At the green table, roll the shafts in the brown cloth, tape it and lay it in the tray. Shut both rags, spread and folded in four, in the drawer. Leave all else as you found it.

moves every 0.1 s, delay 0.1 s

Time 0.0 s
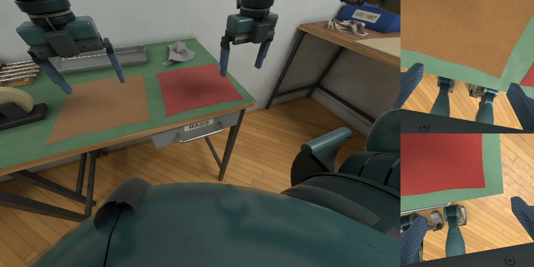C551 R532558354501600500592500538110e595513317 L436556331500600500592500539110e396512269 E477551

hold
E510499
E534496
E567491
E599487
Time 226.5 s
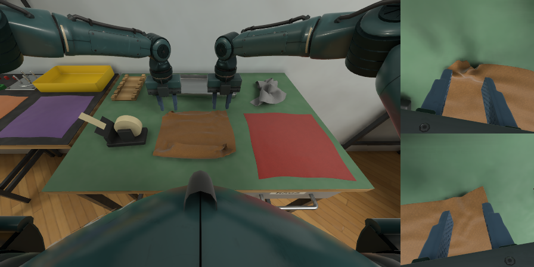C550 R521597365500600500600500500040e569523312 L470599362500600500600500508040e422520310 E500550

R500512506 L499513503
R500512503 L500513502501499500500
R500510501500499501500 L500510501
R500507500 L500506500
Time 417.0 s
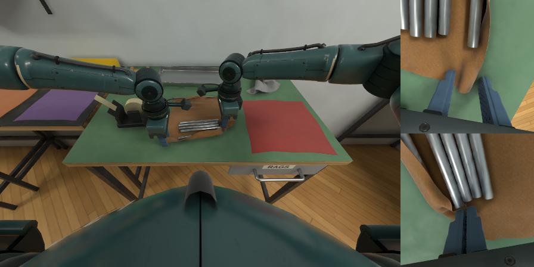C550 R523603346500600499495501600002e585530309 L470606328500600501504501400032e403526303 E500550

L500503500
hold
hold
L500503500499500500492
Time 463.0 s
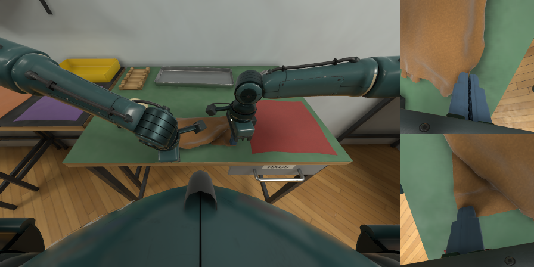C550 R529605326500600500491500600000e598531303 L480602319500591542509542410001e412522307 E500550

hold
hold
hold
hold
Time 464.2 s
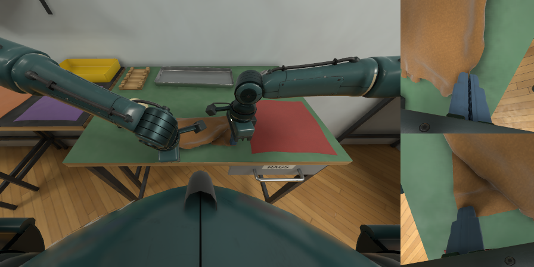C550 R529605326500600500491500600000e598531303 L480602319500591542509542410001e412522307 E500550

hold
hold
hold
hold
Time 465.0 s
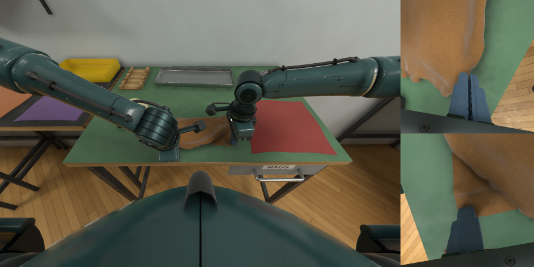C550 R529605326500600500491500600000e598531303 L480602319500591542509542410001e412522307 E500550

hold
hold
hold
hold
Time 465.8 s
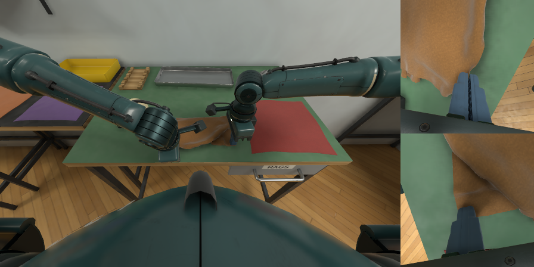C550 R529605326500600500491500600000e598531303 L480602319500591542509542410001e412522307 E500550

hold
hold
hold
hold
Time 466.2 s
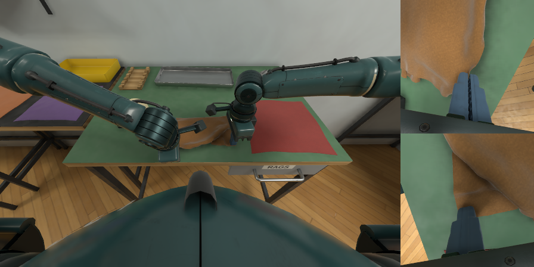C550 R529605326500600500491500600000e598531303 L480602319500591542509542410001e412522307 E500550

hold
hold
hold
hold
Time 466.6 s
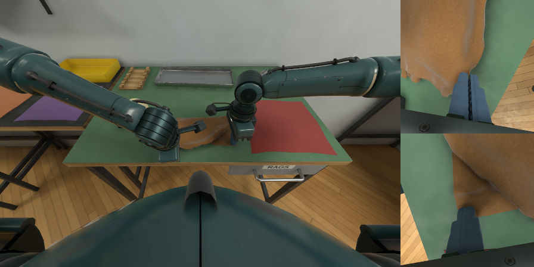C550 R529605326500600500491500600000e598531303 L480602319500591542509542410001e412522307 E500550

hold
hold
hold
hold
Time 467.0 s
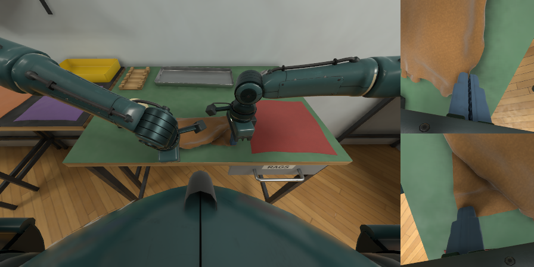C550 R529605326500600500491500600000e598531303 L480602319500591542509542410001e412522307 E500550

hold
hold
hold
hold
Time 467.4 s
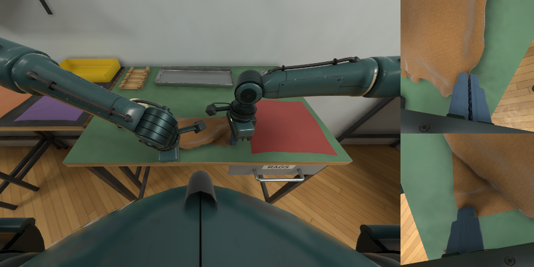C550 R529605326500600500491500600000e598531303 L480602319500591542509542410001e412522307 E500550

hold
hold
hold
hold
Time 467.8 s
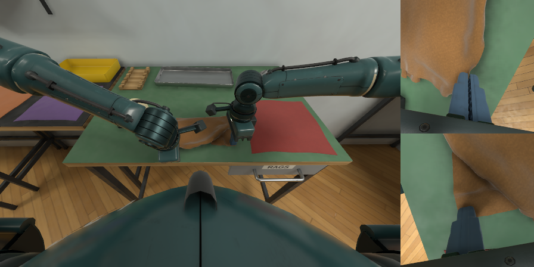C550 R529605326500600500491500600000e598531303 L480602319500591542509542410001e412522307 E500550

hold
hold
hold
hold
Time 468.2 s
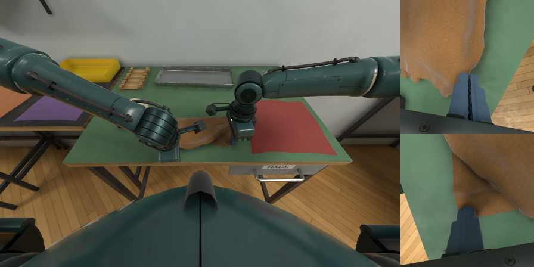C550 R529605326500600500491500600000e598531303 L480602319500591542509542410001e412522307 E500550

hold
hold
hold
hold
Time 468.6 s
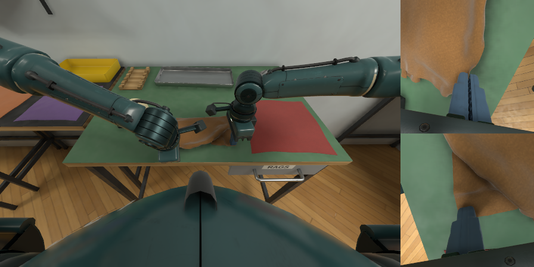C550 R529605326500600500491500600000e598531303 L480602319500591542509542410001e412522307 E500550

hold
hold
hold
hold
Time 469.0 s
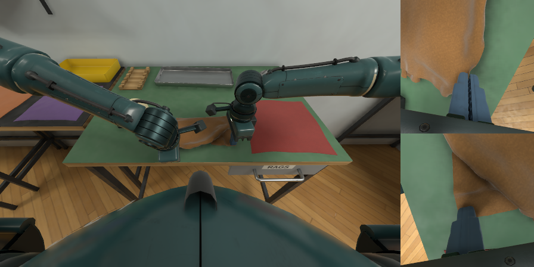C550 R529605326500600500491500600000e598531303 L480602319500591542509542410001e412522307 E500550

hold
hold
hold
hold
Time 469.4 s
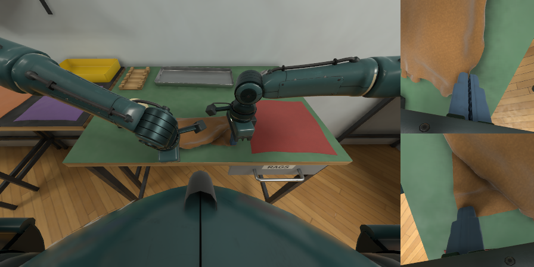C550 R529605326500600500491500600000e598531303 L480602319500591542509542410001e412522307 E500550

hold
hold
hold
R501502499
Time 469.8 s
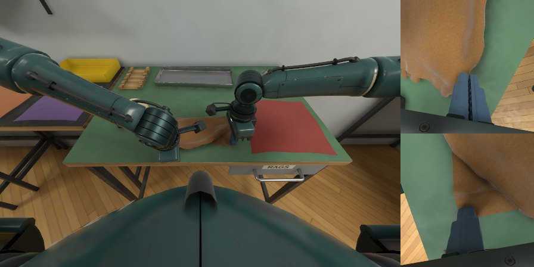C550 R529605326500600500491500600000e598531303 L480602319500591542509542410001e412522307 E500550

R503502498
R504502497
R505502496
R505502496
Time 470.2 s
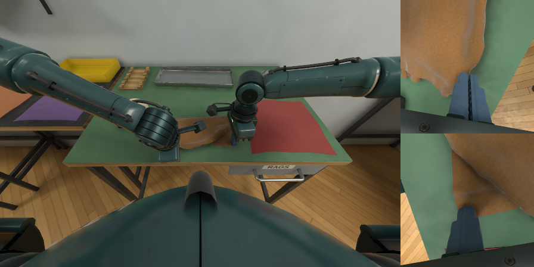C550 R530605325500600500491500600000e599531302 L480602319500591542509542410001e412522307 E500550

R504502497
R504502497
R504503496
R505502496
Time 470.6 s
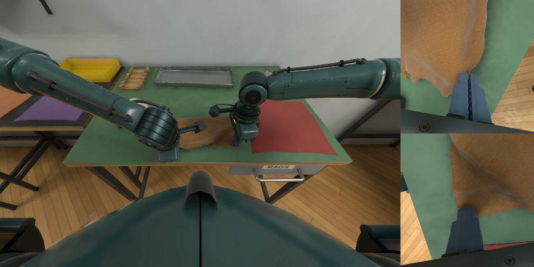C550 R532605324500600500491500600000e601531301 L480602319500591542509542410001e412522307 E500550

R505502497
R505502497
R504503496
R503502497
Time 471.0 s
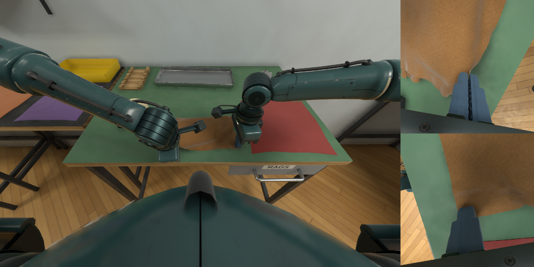C550 R533605323500600500491500600000e602531300 L480602319500591542509542410001e412522307 E500550

hold
hold
hold
hold
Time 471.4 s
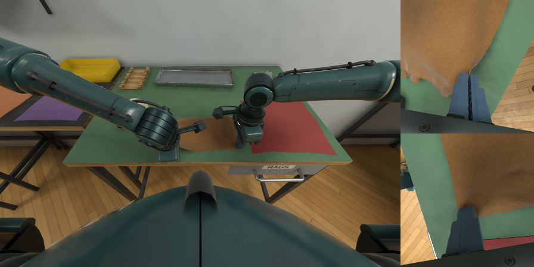C550 R534605323500600500491500600000e603531299 L480602319500591542509542410001e412522307 E500550

hold
hold
hold
hold
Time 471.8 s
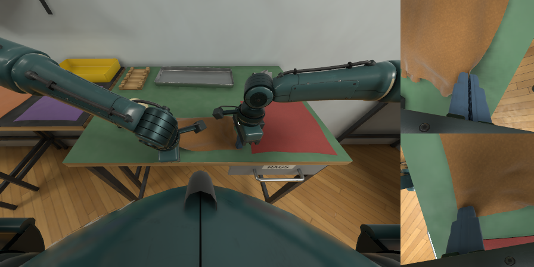C550 R534605323500600500491500600000e603531299 L480602319500591542509542410001e412522307 E500550

hold
hold
hold
hold
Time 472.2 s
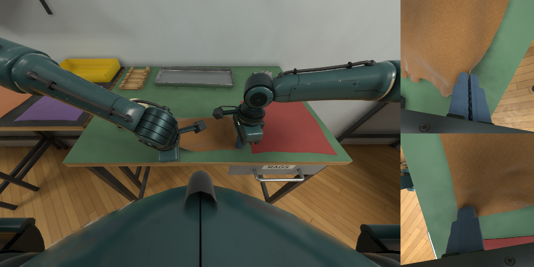C550 R534605323500600500491500600000e603531299 L480602319500591542509542410001e412522307 E500550

hold
hold
hold
hold
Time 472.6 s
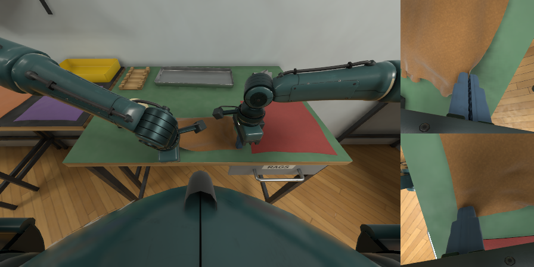C550 R534605323500600500491500600000e603531299 L480602319500591542509542410001e412522307 E500550

hold
hold
hold
hold
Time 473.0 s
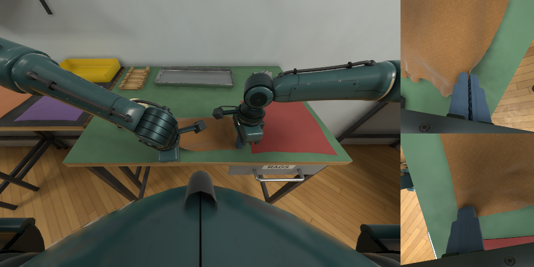C550 R534605323500600500491500600000e603531299 L480602319500591542509542410001e412522307 E500550

hold
hold
hold
hold
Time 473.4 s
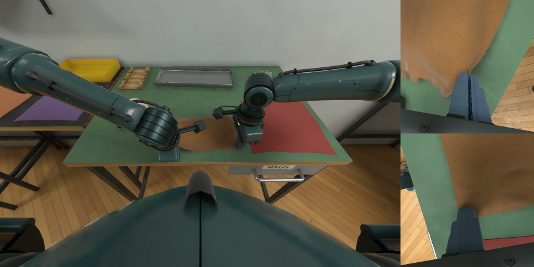C550 R534605323500600500491500600000e603531299 L480602319500591542509542410001e412522307 E500550

hold
hold
L499500499
hold
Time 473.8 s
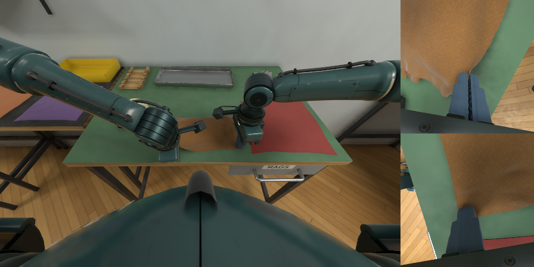C550 R534605323500600500491500600000e603531299 L480602319500591542509542410001e412522307 E500550

R501503499 L499501498
L498501498
L498501497
L498501497
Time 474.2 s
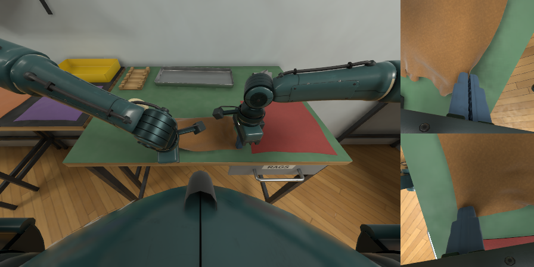C550 R534605323500600500491499600000e603532299 L479603318500591542509542410001e412522307 E500550

L498501498
L498501498
R500500500500500500500 L500500500
hold
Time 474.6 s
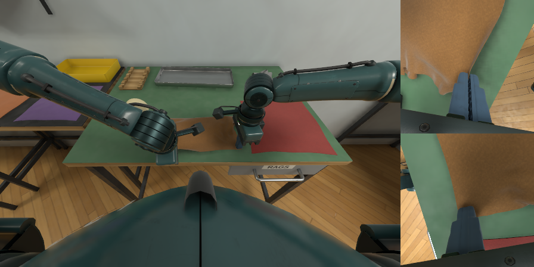C550 R534605323500600500491500600000e603532299 L479603317501591542509542410001e411522307 E500550

hold
hold
hold
hold
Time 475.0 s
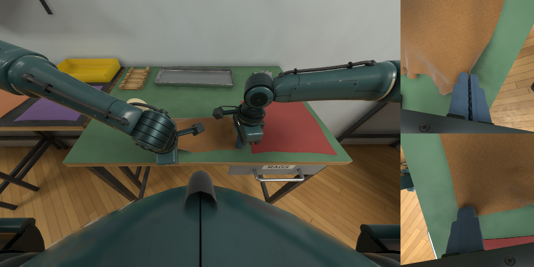C550 R534605322500600501491499600000e603531299 L479603317500591542509542410001e411522307 E500550

hold
hold
hold
hold
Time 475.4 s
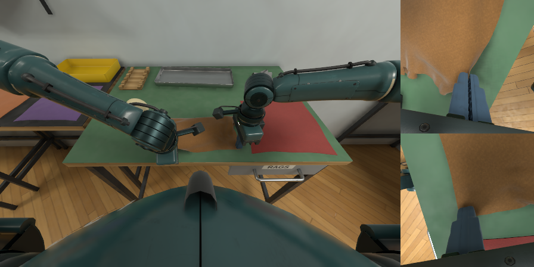C550 R534605322500600500491499600000e603532299 L479603317500591542509542410001e411522307 E500550

hold
R500500500 L500500500500500500510
R500499500 L500500500500500500513
R500497500 L500500499
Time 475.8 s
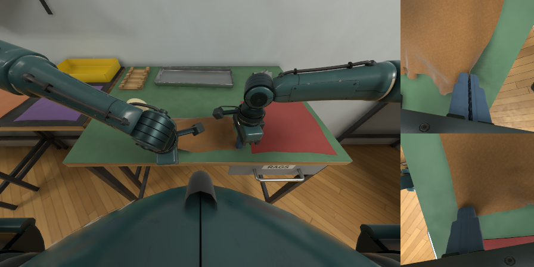C550 R534605322500600500491500600000e603531299 L479603317500591542509542410008e411522307 E500550

R500496500 L500500498500500500513
R500495500 L500498497
R500492501500500500513 L499495497500500500508
R500486503 L498486498499500500500
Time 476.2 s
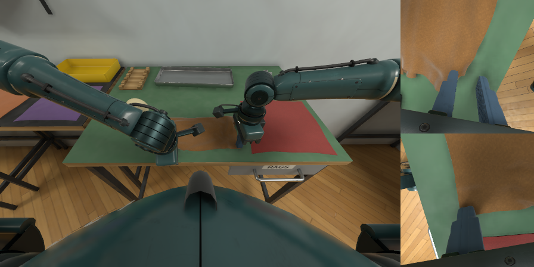C550 R534603322500600500491499600000e603530299 L479602316500591542509542410029e411521306 E500550

R499481505500501500521 L497479499496501500506
R497481508 L496481505491501501500
R496484511500501500515 L496487512486501501506
R496486512500502500500 L496490515483502500500
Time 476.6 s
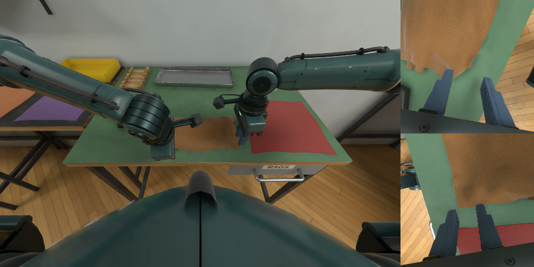C549 R533595325499600501492499600028e602527299 L477595318500594533508533406041e406517303 E500550

R496487512499502499513 L496489515483502500505
R496487512499502500500 L496489514484502500500
R497488512500502500505 L496490513486502500500
R498491509 L497492510489502500500e502500501
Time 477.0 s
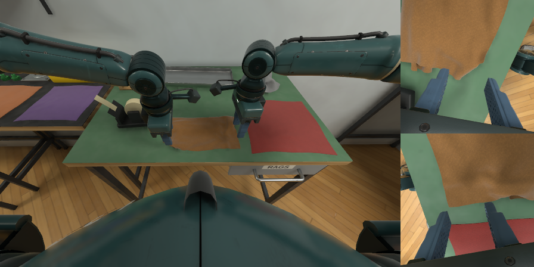C550 R531590331500600500495500600049e599525301 L476590324500600509505509401048e405518302 E500550

R498494505 L498495506493501500500
R499498502 L499498503
L500500501499500500503
hold
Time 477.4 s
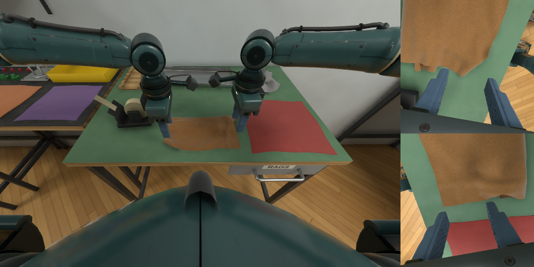C550 R531587333500600500495500600050e598525301 L475588327500600500504500400049e405518302 E500550

R500500500 L500500500
Re499497500
hold
hold
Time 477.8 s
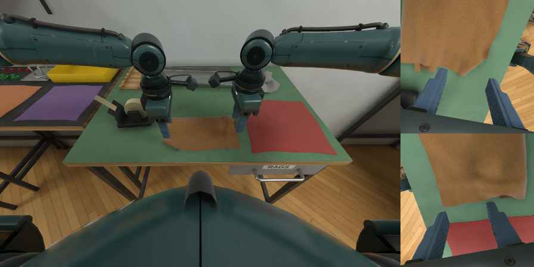C550 R531588333500600500496500600050e598524301 L475588327500600500504500400051e405518302 E500550

hold
R500500505 L500500505
R500500511 L499500511
R499500519500501500500 L499501519
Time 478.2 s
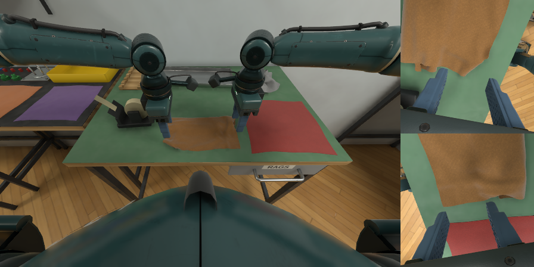C549 R531588334500600500496500600050e597524302 L475588328500600500504500400051e406519303 E500550

R498501523 L499501524500500501500
R499501520 L499500521
R500500514 L500500514
R500499507 L500500507
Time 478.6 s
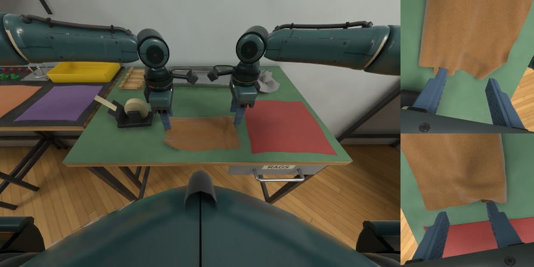C550 R530588342500600500496500600050e594526304 L474589337499600500504500400051e409520305 E500550

hold
hold
hold
R499503501 L500502501501500500497
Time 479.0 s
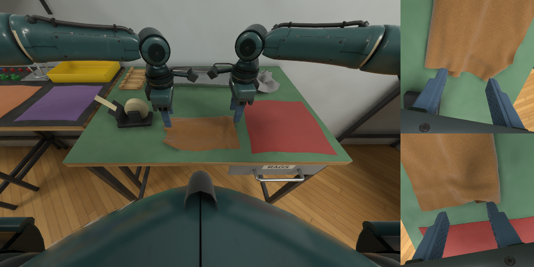C550 R530588344500600500496500600050e593526304 L474589338499600500504500400051e409520305 E500550

R498506502502500500500 L500506502502500500496
R497512502503500500500 L499512503503500500500
R496516503504500500500e498503501 L499516504504499499497e499504501
R495519503505499500500e498504502 L499518504505500499500e499503500
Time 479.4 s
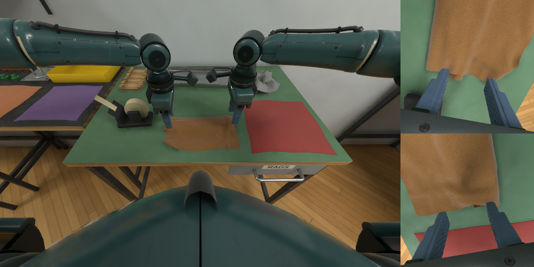C550 R529592345500600504496496600050e593527305 L474593339500600504504504400044e408522305 E500550

R495519504505499500500e498506502 L499519504505500500500
R497520502e499508502 L499519503503500500500
R499519501501500500500 L500518502
R500514500 L500514501
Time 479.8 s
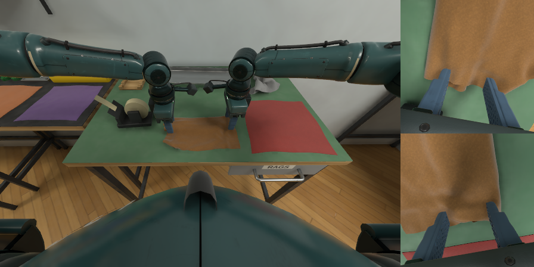C550 R528601346500600508495492600050e592530306 L474601340500600509504509400044e408524306 E500550

R500509500 L500509500
R500504500500500501497
L500501500
hold
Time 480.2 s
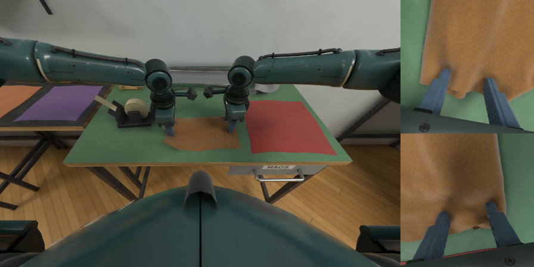C550 R528603346499600509496491600047e592532306 L474604340500600509504509400044e409526306 E500550

hold
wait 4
R500501500 L500501500
R500503500 L500503500
R500503500 L500503500
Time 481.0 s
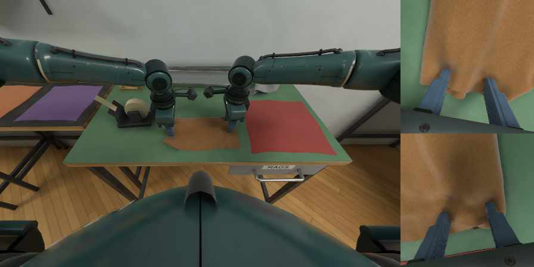C550 R528604346499600509496491600047e592532306 L474604340500600509504509400044e409526306 E500550

R500503501 L501503501
R500503501 L500503501
R500503500 L500503500
R500503500 L500503500
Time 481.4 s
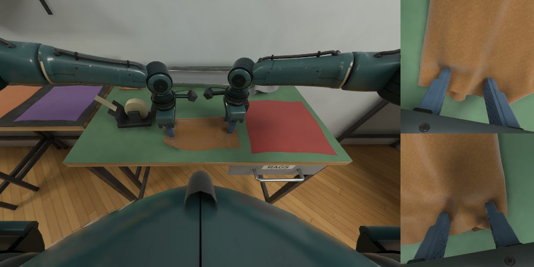C549 R528605346499600509496491600047e592533306 L474605341500600509504509400044e409527307 E500550

hold
hold
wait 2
R500503500500500500494 L500503500501500500494
R500503501 L500502501
